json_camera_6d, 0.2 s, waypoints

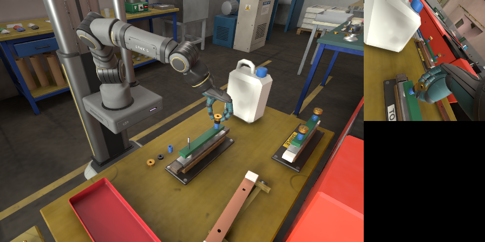R 113 -14 653, 0 81 59, 99 8 -11, 17, tips 13 23 104, 21 53 106, 5 53 105. Base. Camera 497, 0 -81 -59
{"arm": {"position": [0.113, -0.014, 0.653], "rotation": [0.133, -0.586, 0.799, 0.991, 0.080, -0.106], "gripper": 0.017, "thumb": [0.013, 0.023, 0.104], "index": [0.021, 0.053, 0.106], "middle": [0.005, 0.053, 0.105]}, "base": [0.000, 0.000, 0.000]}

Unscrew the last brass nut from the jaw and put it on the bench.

{"arm": {"position": [0.112, -0.021, 0.647], "rotation": [-0.034, -0.591, 0.806, 0.999, -0.018, 0.028], "gripper": 0.002, "thumb": [0.014, 0.038, 0.100], "index": [0.019, 0.043, 0.103], "middle": [0.005, 0.045, 0.102]}, "base": [0.000, 0.000, 0.000]}
